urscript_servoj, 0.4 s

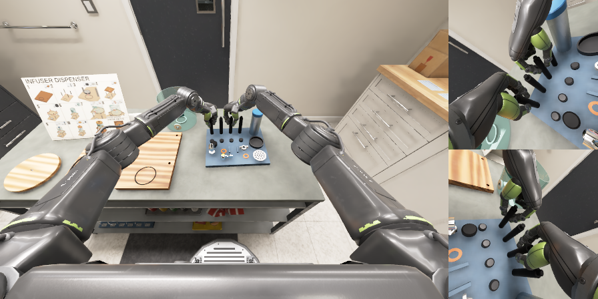R joints 72 6 -65 35 77 -54 -27, 678 -33 90, 0 0 -100, 67 74 0, 11, tips 15 32 124, 24 57 125, 6 58 125, -10 40 65, -21 39 58. L joints 70 15 -69 53 64 -53 1, 672 67 91, 0 1 -100, -84 55 0, 11, tips 15 -32 124, 24 -57 126, 6 -58 125, -10 -40 65, -21 -39 59. Torso joints 459. Base. Head 0 52. Camera 102 0 602, 62 0 -79, 0 -100 0
servoj([1.2549, 0.0995, -1.1278, 0.6146, 1.3405, -0.9435, -0.4752]) # right
rq_move(226) # right
set_thumb([0.015, 0.032, 0.124]) # right
set_index([0.024, 0.057, 0.125]) # right
set_middle([0.006, 0.058, 0.125]) # right
set_ring([-0.010, 0.040, 0.065]) # right
set_little([-0.021, 0.039, 0.058]) # right
servoj([1.2196, 0.2635, -1.2058, 0.9202, 1.1185, -0.9206, 0.0221]) # left
rq_move(226) # left
set_thumb([0.015, -0.032, 0.124]) # left
set_index([0.024, -0.057, 0.126]) # left
set_middle([0.006, -0.058, 0.125]) # left
set_ring([-0.010, -0.040, 0.065]) # left
set_little([-0.021, -0.039, 0.059]) # left
set_torso([0.459])
set_base([0.000, 0.000, 0.0000])
set_head([0.0005, 0.8995])

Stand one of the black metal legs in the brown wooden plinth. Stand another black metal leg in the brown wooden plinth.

servoj([1.2561, 0.1048, -1.1295, 0.6299, 1.3367, -0.9473, -0.4629]) # right
rq_move(255) # right
set_thumb([0.016, 0.044, 0.121]) # right
set_index([0.023, 0.052, 0.123]) # right
set_middle([0.006, 0.053, 0.123]) # right
set_ring([-0.010, 0.040, 0.061]) # right
set_little([-0.020, 0.039, 0.055]) # right
servoj([1.2195, 0.2641, -1.2060, 0.9222, 1.1179, -0.9209, 0.0234]) # left
rq_move(255) # left
set_thumb([0.016, -0.040, 0.122]) # left
set_index([0.023, -0.054, 0.124]) # left
set_middle([0.006, -0.054, 0.123]) # left
set_ring([-0.010, -0.040, 0.061]) # left
set_little([-0.020, -0.039, 0.055]) # left
set_base([0.000, 0.000, -0.0001])
set_head([0.0003, 0.8980])
